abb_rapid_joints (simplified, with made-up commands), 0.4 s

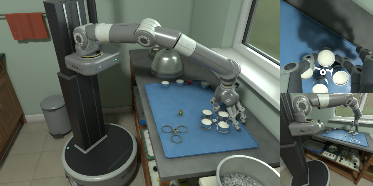R joints -4 74 27 46 -39 68 19, 797 229 825, 5 17 -98, 96 -29 0, 46, tips 0 -37 176, 30 94 176, 0 33 178, -30 105 172. Torso joints 780. Base. Camera 980 -709 1508, -52 66 -54, 79 61 -2
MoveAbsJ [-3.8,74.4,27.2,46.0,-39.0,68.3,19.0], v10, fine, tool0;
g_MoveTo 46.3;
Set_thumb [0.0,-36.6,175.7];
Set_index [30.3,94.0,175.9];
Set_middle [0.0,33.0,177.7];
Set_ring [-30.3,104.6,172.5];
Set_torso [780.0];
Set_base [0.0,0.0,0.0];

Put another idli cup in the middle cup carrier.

MoveAbsJ [-3.8,74.7,27.1,45.9,-39.0,67.9,19.2], v10, fine, tool0;
g_MoveTo 31.2;
Set_thumb [0.0,-31.1,174.2];
Set_index [30.3,94.1,175.8];
Set_middle [0.0,25.5,175.7];
Set_ring [-30.3,106.1,171.0];
